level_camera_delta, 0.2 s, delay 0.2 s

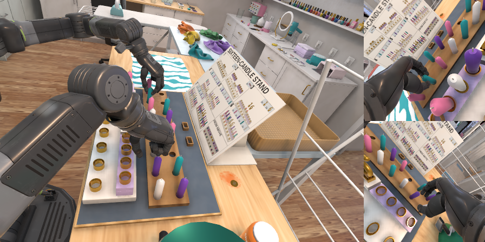R -4 370 327, -1 100 0, 89 1 46, 29, tips 15 25 124, 24 69 125, 7 69 125, -10 40 66, -21 39 59. L -40 426 694, 0 100 0, -97 0 25, 13, tips 15 -33 124, 23 -62 125, 6 -61 125, -10 -40 63, -21 -39 57. Base. Camera 508, 13 62 77, 98 -20 0

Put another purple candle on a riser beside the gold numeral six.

R526523522500505499501t500501500i500500500m500500500r500500500l501500500 L490455504500500500487t501486496i499506498m500507497r500500496l500499497 B500500500
